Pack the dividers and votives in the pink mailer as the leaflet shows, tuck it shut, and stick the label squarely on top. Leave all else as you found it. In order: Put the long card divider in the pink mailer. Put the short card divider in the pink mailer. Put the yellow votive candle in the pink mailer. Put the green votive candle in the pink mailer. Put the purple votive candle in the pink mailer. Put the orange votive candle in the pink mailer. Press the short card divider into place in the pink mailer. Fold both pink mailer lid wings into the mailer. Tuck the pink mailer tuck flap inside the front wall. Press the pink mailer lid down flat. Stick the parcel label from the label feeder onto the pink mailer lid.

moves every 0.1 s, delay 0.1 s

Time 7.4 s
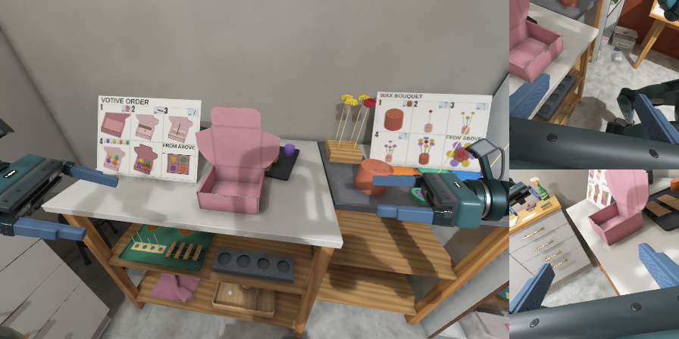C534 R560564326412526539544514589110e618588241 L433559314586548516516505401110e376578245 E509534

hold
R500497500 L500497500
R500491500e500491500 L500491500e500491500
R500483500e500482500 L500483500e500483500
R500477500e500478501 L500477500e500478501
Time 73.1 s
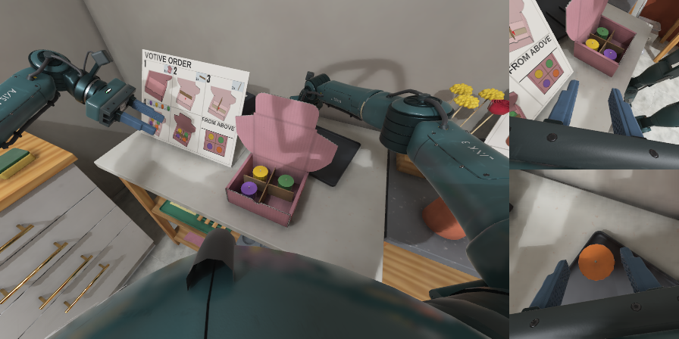C549 R542616422491582556599500515066e566552322 L440573354582557494492501400040e390551282 E491549

R500504501
hold
hold
R500500500500500500476
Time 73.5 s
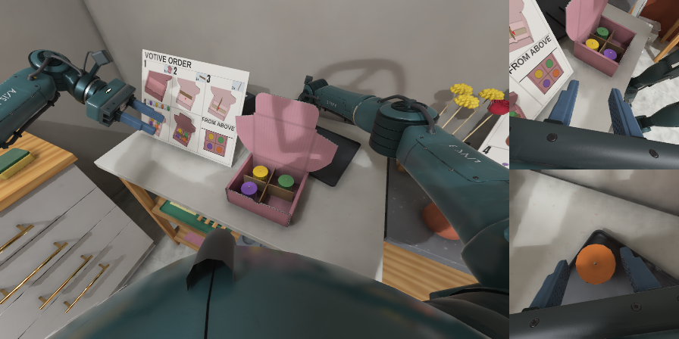C549 R542618423491582556599500516066e565553322 L440573354582557494492501400040e390551282 E491549

hold
hold
hold
R500500500500500500492
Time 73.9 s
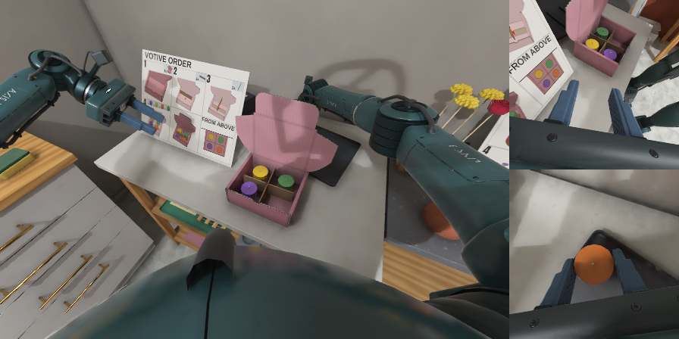C549 R542618423491582556599500516047e565553322 L440573354582557494492501400040e390551282 E491549

hold
hold
R500500500500500500504
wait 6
R501499500
hold
hold
hold
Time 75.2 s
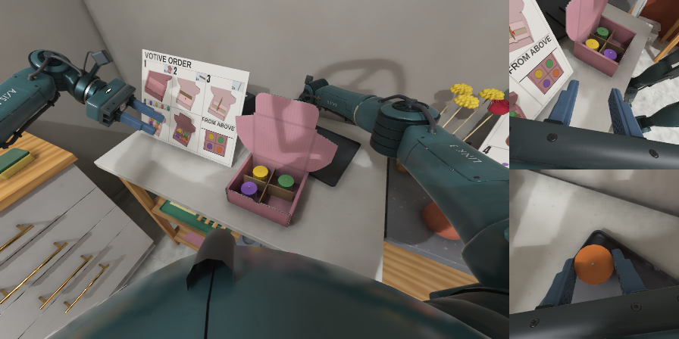C549 R542618423491582556599500516047e565553322 L440573354582557494492501400040e390551282 E491549

R500492500
R500483500
R501471496500501500500
R502462490499502500500
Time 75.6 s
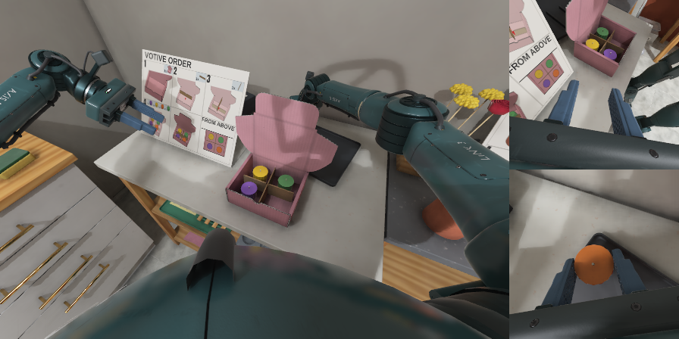C549 R542608422492582556599500514047e570549322 L440573354582557494492501400040e390551282 E491549

R504462477498504500500
R506467465497506500500
R508470455496508500500
R509469448495509501500
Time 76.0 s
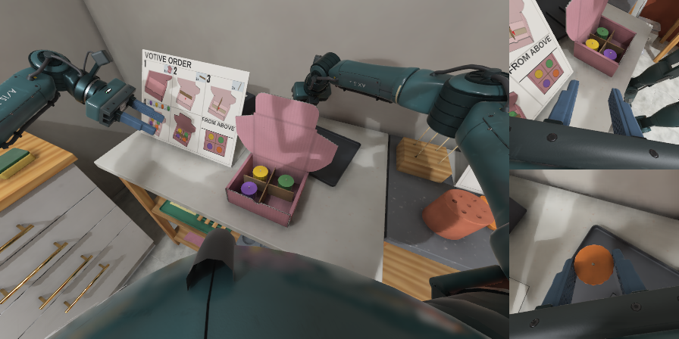C549 R544595409496584554600501507047e587537317 L440573354582557494492501400040e390551282 E491549

R509468444495510501500
R510467443494510500500e532478479
R509467443494510500500e527478479
R509467443494510501500
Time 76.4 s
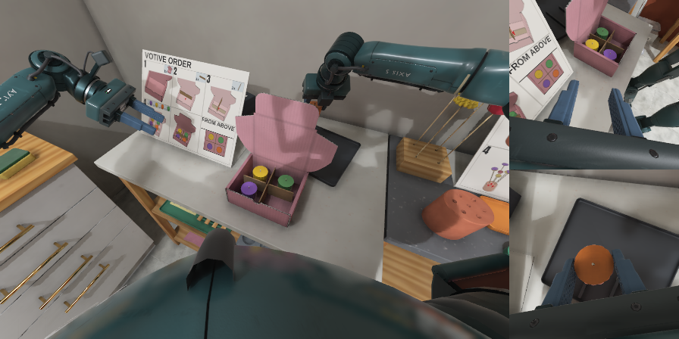C549 R548581384503587549600501492047e603528308 L440573354582557494492501400040e390551282 E491549

R509468443494510501500
R510467443494511500500
R509467443495511500500
R509467443495510500500
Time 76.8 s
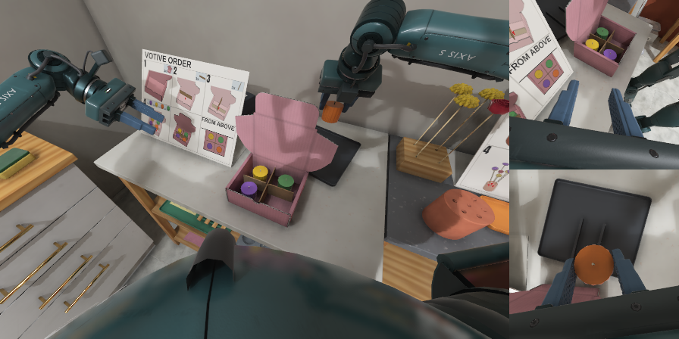C549 R552566360509591542597501476047e612523299 L440573354582557494492501400040e390551282 E491549

R504469442495508500500e510486484
R495473442496506500500e505485489
R484490452498505500500e496488500
R473513466501503499500e486492513
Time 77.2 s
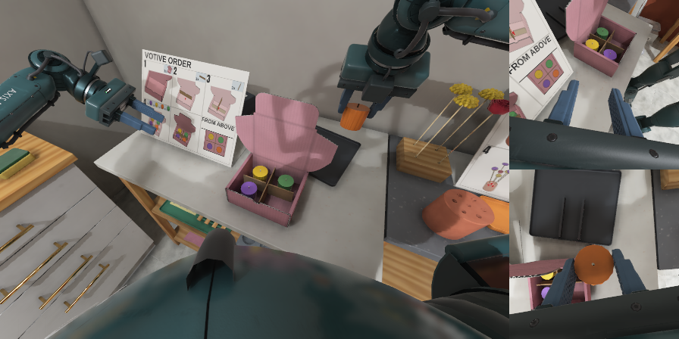C549 R550556336512592537594501467047e614517294 L440573354582557494492501400040e390551283 E491549

R466533479504503498500
R462545487505503497500
R461549490506503497500
R461550491506504498500
